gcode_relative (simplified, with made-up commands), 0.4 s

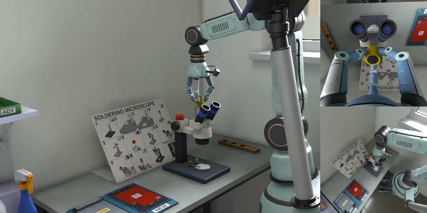R 305 -92 313, 0 -1 -100, 81 58 -1, 31, tips 0 -25 146, 19 11 146, -22 12 146. Base. Camera -146 1405 673, 37 -90 -24, -93 -37 -4

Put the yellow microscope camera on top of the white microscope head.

G91 G1 X0.0 Y0.2 Z-2.3 A0.0 B0.0 C0.0 S36.5
M100 (thumb) 0.0 -20.6 7.9
M100 (index) 21.8 13.4 10.6
M100 (middle) -23.6 15.8 11.1
